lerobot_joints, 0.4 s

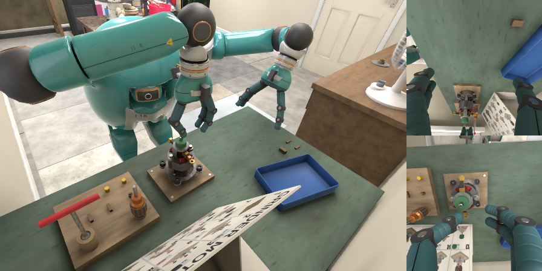R joints 136 48 -69 92 110 -103 -19, 485 -29 177, 0 1 -100, -11 99 1, 36, tips 0 -27 145, 12 26 147, -12 26 147. L joints 93 91 -37 113 -62 85 57, 469 223 132, 6 -42 -91, 99 11 1, 126, tips 0 75 145, 12 -74 147, -12 -74 147. Torso joints 318. Base. Camera 854 -263 526, -62 45 -65, 54 84 7
{"right_j1.pos": 135.8, "right_j2.pos": 48.5, "right_j3.pos": -69.0, "right_j4.pos": 92.3, "right_j5.pos": 109.5, "right_j6.pos": -102.7, "right_j7.pos": -18.9, "right_grip.pos": 28, "right_thumb_x.pos": 0.0, "right_thumb_y.pos": -26.9, "right_thumb_z.pos": 145.3, "right_index_x.pos": 11.5, "right_index_y.pos": 25.9, "right_index_z.pos": 146.7, "right_middle_x.pos": -11.5, "right_middle_y.pos": 26.0, "right_middle_z.pos": 146.5, "left_j1.pos": 92.9, "left_j2.pos": 91.0, "left_j3.pos": -37.0, "left_j4.pos": 113.3, "left_j5.pos": -62.5, "left_j6.pos": 84.7, "left_j7.pos": 57.5, "left_grip.pos": 100, "left_thumb_x.pos": 0.0, "left_thumb_y.pos": 75.1, "left_thumb_z.pos": 145.4, "left_index_x.pos": 11.5, "left_index_y.pos": -74.0, "left_index_z.pos": 146.6, "left_middle_x.pos": -11.5, "left_middle_y.pos": -74.0, "left_middle_z.pos": 146.6, "t1.pos": 317.8, "forward.pos": 0.0, "left.pos": 0.0, "turn_left.pos": 0.0}

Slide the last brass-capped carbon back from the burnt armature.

{"right_j1.pos": 132.6, "right_j2.pos": 47.7, "right_j3.pos": -72.5, "right_j4.pos": 91.7, "right_j5.pos": 105.7, "right_j6.pos": -98.0, "right_j7.pos": -21.2, "right_grip.pos": 28, "right_thumb_x.pos": 0.0, "right_thumb_y.pos": -26.7, "right_thumb_z.pos": 145.3, "right_index_x.pos": 11.5, "right_index_y.pos": 26.5, "right_index_z.pos": 146.7, "right_middle_x.pos": -11.5, "right_middle_y.pos": 26.4, "right_middle_z.pos": 146.4, "left_j1.pos": 93.1, "left_j2.pos": 91.1, "left_j3.pos": -36.9, "left_j4.pos": 113.2, "left_j5.pos": -62.3, "left_j6.pos": 84.8, "left_j7.pos": 57.5, "left_grip.pos": 100, "left_thumb_x.pos": 0.0, "left_thumb_y.pos": 75.1, "left_thumb_z.pos": 145.4, "left_index_x.pos": 11.5, "left_index_y.pos": -74.0, "left_index_z.pos": 146.6, "left_middle_x.pos": -11.5, "left_middle_y.pos": -74.0, "left_middle_z.pos": 146.6, "t1.pos": 316.6, "forward.pos": 0.1, "left.pos": 0.0, "turn_left.pos": 0.0}
